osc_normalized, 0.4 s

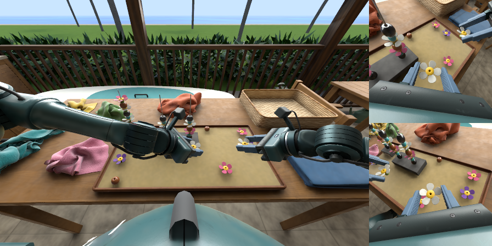R 391 -214 143, 55 48 -68, 65 -76 -1, 52. L 380 -33 140, 42 -60 -68, -82 -57 0, 51. Base. Head 0 41. Camera 113 0 484, 75 0 -66, 0 -100 0

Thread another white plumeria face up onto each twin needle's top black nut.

[0.189, 0.313, 0.460, 0.000, 0.000, 0.000, 0.10, 0.182, 0.178, 0.464, -0.001, 0.002, 0.170, 0.10, 0.000, 0.000, 0.000, 0.000, 0.000]
